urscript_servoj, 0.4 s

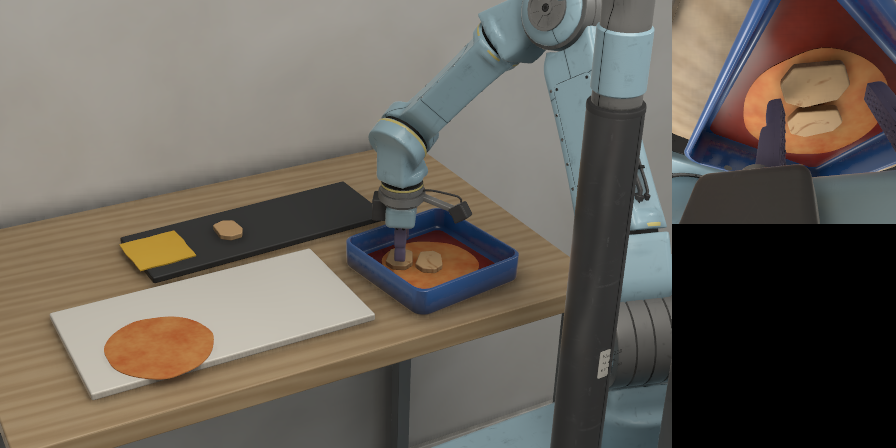R joints 18 32 34 116 -40 46 -34, 507 56 44, 1 0 -100, 81 -58 1, 61. Torso joints 502. Camera -763 842 888, 78 -41 -47, -47 -88 -1
servoj([0.3166, 0.5551, 0.5850, 2.0163, -0.6899, 0.8065, -0.5886])
rq_move(38)
set_torso([0.502])

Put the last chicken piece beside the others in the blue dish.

servoj([0.2784, 0.5961, 0.6476, 1.8418, -0.7360, 0.9982, -0.7206])
set_torso([0.503])
